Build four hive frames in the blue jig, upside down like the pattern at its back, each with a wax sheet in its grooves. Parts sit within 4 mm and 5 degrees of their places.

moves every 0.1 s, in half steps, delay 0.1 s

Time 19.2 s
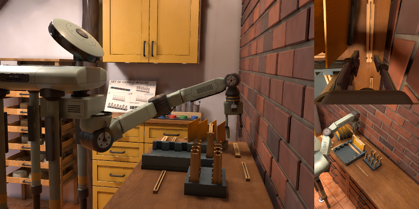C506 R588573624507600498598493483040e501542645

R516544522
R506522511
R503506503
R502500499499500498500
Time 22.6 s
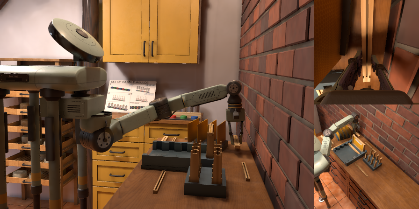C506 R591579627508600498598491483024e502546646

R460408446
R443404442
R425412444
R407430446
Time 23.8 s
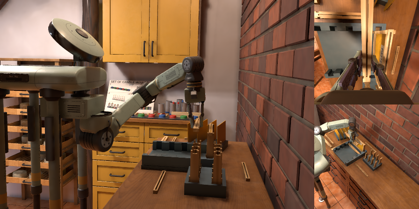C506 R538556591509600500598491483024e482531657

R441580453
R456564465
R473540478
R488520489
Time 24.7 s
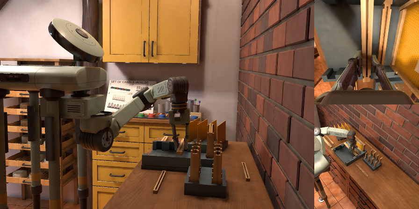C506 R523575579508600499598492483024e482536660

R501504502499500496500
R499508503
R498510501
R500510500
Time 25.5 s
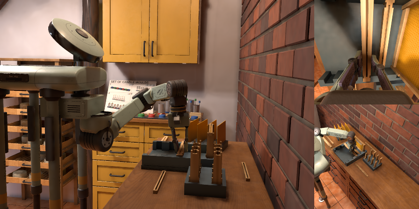C506 R523579580510600498598490483024e481538661

R500510500
R500510500
R500510500
R500510500
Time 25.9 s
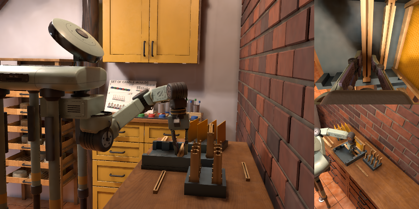C506 R523581580510600498598490483024e481539661

R500510500
R500510500
R500508500
R500510500
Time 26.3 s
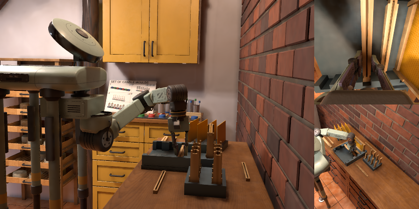C506 R523583580509600498598490483024e481540662

R500510500
R500510500
R500510500
R500510500
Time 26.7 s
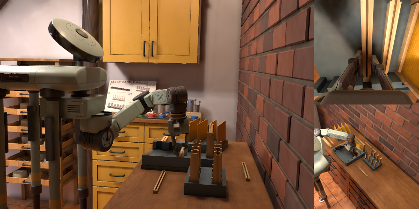C506 R523585580510600498598490483024e482541662

R500508500
hold
hold
R500500500500500500500
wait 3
R500500500500500500516
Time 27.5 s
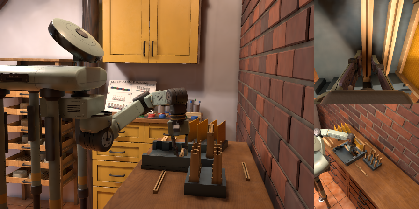C506 R523586579510600497598490483024e481542662

hold
hold
hold
hold
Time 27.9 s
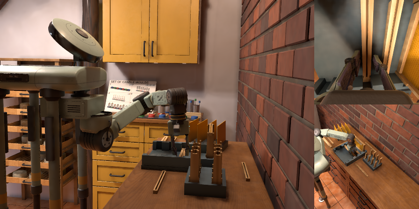C506 R523586579510600497598490483039e481542662

hold
hold
R501492510500508500500
R499482522502518499500
R497472539502530499500
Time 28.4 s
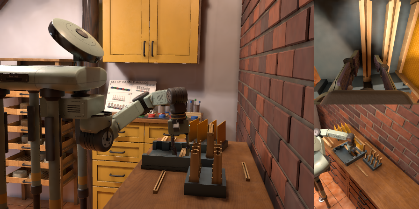C506 R523585581509600497597490479040e481542663

R494464555499544498492e460520531
R493464564499552498500e444512534
R493464570499556498500e435502531
R492466575500554500500e427490528
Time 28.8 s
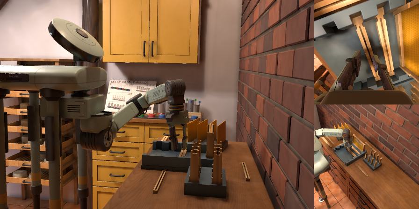C506 R522578593510599494584489447032e473546669

R492470579500554500500e421482523
R493476581499554498500e428492519
R494484585499556498500e436504518
R494496579500556500500e443500514
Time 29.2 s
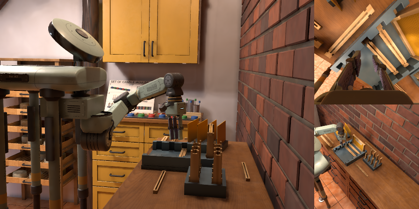C506 R520571611507599489556487418032e456544675

R492504575500558500500e443490507
R492512568499558498500e453494504
R492518560497556499500e466506506
R489526548498552501500e482522509
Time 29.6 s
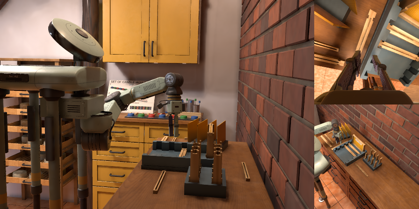C506 R519573627503599485516485402032e444544677

R487532536500548500500
R488532515500532500500
R489530500500518500500
R494518494502508499500
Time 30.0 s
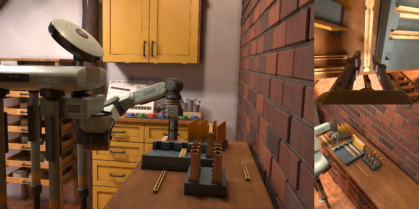C506 R516579633498599484486484402032e441551679

hold
R500500500
hold
R500502500
R499520498
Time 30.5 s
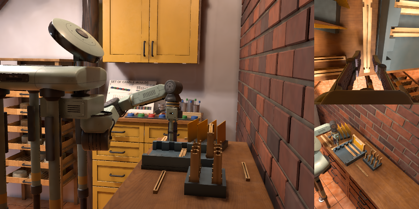C506 R516581633498599485484485403032e441552679

R500542494
R499544492
R500534494
R499518498
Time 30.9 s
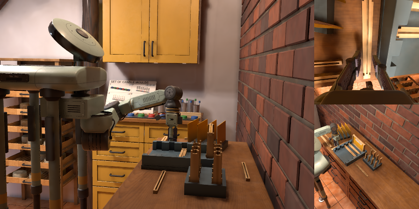C506 R515589632497599485484485403032e441556680

R500506500
hold
R500500500500500500468
hold
hold
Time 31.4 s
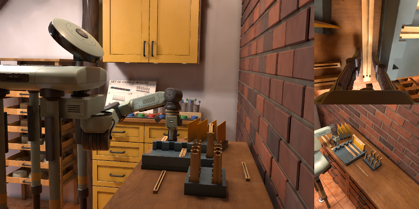C506 R515590631498599485484485403032e441558680

hold
hold
hold
R500494500
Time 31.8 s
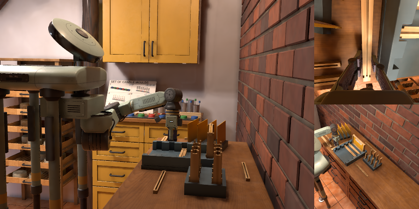C506 R515590632498599485484485403024e441558680

R501476502
R502460506e502474495
R501452508e502468493
R500456506
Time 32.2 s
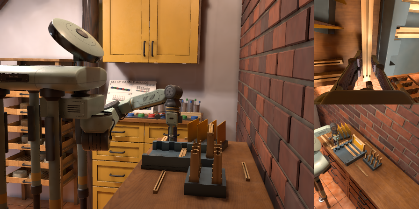C506 R516586632498599485484485403024e441555680

R501478502
hold
hold
hold
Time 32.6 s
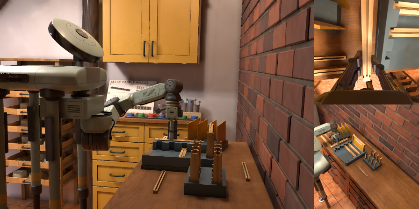C506 R516580633497599485484485403024e441552679

R494480500500494500500
R490462495500486500500
R485454476500472500500
R483458457500456500500
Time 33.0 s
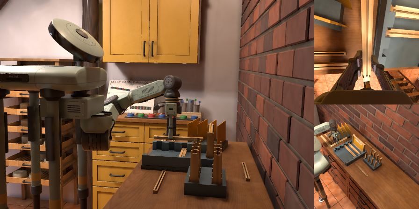C506 R514575632499599485492485402024e440549679

R486468441500448500500e478438480
R487478434500444500500e484440478
R489490432501442502500e504466486
R492498431498444501500e523488494
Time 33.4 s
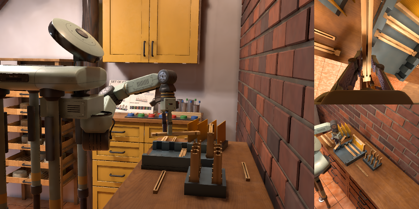C506 R511568619505599487531486406024e436537675

R496506427500446500500e532488493
R495510425500444500500e544492493
R496512429500444500500e557502495
R498512433498444501500e567506491
